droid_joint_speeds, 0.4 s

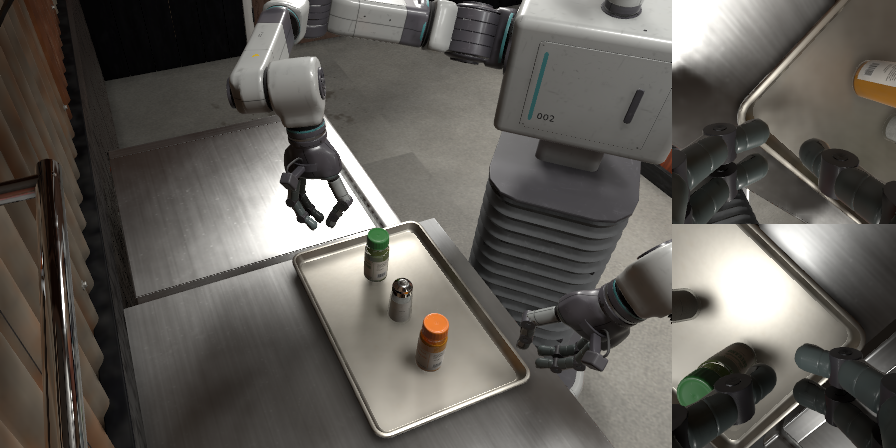R joints 128 69 -114 90 -71 85 -71, 561 -374 1054, 9 19 -98, 0 -98 -19, 10, tips 0 -13 143, 12 15 145, -12 13 145. L joints 99 27 -92 69 -68 71 -51, 638 0 996, 0 -46 -89, 0 -89 46, 18, tips 0 18 145, 12 -17 146, -12 -17 146. Torso joints 226. Camera 1188 -88 1700, -67 -28 -69, -39 92 0

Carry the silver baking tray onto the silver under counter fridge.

[-0.20, 0.12, -0.04, -0.30, 0.13, 0.04, -0.43, 0.86, 0.000, -0.011, 0.006, 0.000, 0.005, 0.003, 0.000, 0.009, 0.004, -0.08, 0.00, -0.02, 0.00, -0.03, -0.07, -0.03, 0.86, 0.000, 0.000, 0.000, 0.000, 0.000, 0.000, 0.000, 0.000, 0.000, 0.000]
